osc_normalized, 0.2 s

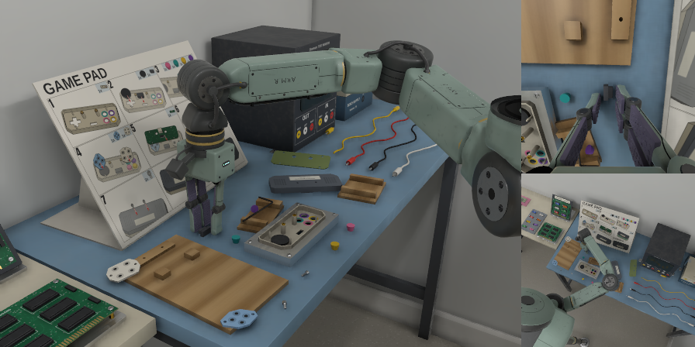R 708 65 20, 0 0 -100, 100 1 0, 23. Base. Camera 152 703 487, 52 -75 -41, -82 -57 0

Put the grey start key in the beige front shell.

[-0.002, 0.003, 0.012, 0.001, -0.002, -0.048, 0.62, 0.000, 0.000, 0.000]
